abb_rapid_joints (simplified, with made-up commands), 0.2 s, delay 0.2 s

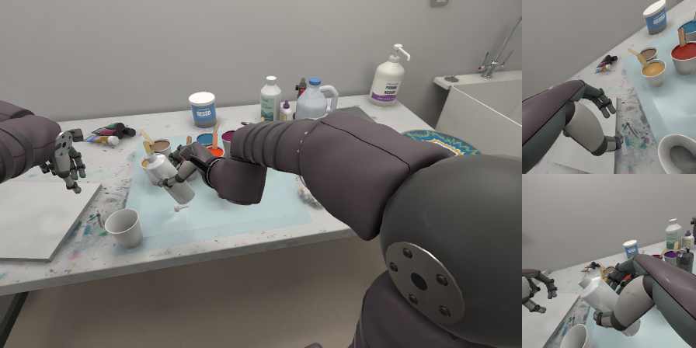R joints -97 23 -92 122 118 19 -59, 570 -4 213, 42 74 -53, 90 -42 12, 43, tips 15 11 140, 21 69 140, 4 68 140, -13 67 136, -27 66 121. L joints -19 17 -6 98 -40 37 35, 659 207 181, 0 -1 -100, -100 -4 0, 39, tips 15 -15 139, 24 -69 140, 6 -69 140, -9 -32 71, -22 -32 62. Torso joints 373. Camera 50 -31 625, 69 -28 -66, -38 -93 0
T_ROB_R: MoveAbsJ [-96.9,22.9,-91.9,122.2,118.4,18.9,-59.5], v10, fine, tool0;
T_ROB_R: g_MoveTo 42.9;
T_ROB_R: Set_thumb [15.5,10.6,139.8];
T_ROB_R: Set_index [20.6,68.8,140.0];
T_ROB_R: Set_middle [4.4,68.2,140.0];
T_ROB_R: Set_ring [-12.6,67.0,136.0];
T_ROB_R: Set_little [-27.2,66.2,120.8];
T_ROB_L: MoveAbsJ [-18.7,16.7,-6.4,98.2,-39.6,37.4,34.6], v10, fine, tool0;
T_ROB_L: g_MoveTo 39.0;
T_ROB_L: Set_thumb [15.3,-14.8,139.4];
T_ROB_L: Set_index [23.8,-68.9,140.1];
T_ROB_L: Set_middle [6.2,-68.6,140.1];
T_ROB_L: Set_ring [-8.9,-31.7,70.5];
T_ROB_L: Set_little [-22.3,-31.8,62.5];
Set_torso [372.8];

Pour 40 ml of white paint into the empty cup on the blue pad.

T_ROB_R: MoveAbsJ [-84.2,15.6,-60.6,113.3,119.0,-14.7,-71.6], v800, fine, tool0;
T_ROB_R: g_MoveTo 28.4;
T_ROB_R: Set_thumb [16.8,38.4,134.8];
T_ROB_R: Set_index [20.0,54.4,135.5];
T_ROB_R: Set_middle [4.7,60.6,137.3];
T_ROB_R: Set_ring [-12.2,63.3,135.0];
T_ROB_R: Set_little [-27.3,66.3,120.7];
T_ROB_L: MoveAbsJ [-6.2,15.1,-4.3,90.1,-27.4,40.0,13.5], v300, fine, tool0;
T_ROB_L: g_MoveTo 39.1;
T_ROB_L: Set_thumb [15.3,-14.3,139.2];
T_ROB_L: Set_index [23.8,-69.0,140.1];
T_ROB_L: Set_middle [5.9,-69.2,140.1];
T_ROB_L: Set_ring [-8.9,-31.7,70.6];
T_ROB_L: Set_little [-22.2,-32.1,62.9];
